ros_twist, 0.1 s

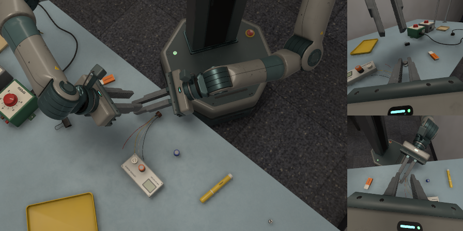R 394 -458 176, -13 57 -81, 95 30 5, 36. L 377 -451 71, -9 -92 -38, -100 8 4, 17. Camera 772 -440 1122, -31 8 -95, 28 96 -1

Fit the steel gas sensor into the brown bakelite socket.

right_twist: {linear: {x: 0.006, y: 0.001, z: -0.003}, angular: {x: 0.00, y: 0.00, z: 0.00}}
right_gripper: {position: 0.036}
left_twist: {linear: {x: 0.158, y: 0.118, z: 0.085}, angular: {x: -0.04, y: 0.48, z: 0.28}}
left_gripper: {position: 0.000}
